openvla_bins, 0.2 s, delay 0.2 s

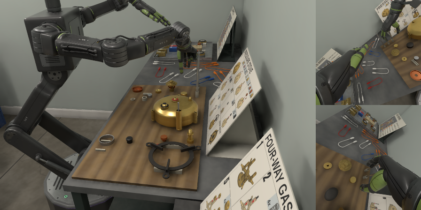R 125 -176 1283, 6 88 46, 37 -45 81, 70, tips 15 7 124, 24 91 126, 6 91 125, -10 40 66, -22 39 60. L -46 -399 1412, 6 89 46, -98 -4 19, 28, tips 55 -104 75, 27 -140 101, 4 -153 102, -18 -145 97, -39 -120 89. Base. Camera 601, -5 -88 -46

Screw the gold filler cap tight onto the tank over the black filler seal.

128 128 128 128 128 128 135 128 128 128 128 129 128 128 128 128 128 128 128 128 128 128 128 128 128 128 128 128 74 128 128 128 128 128 128 128 128 128 128 129 129 128 128 128 128 128 128
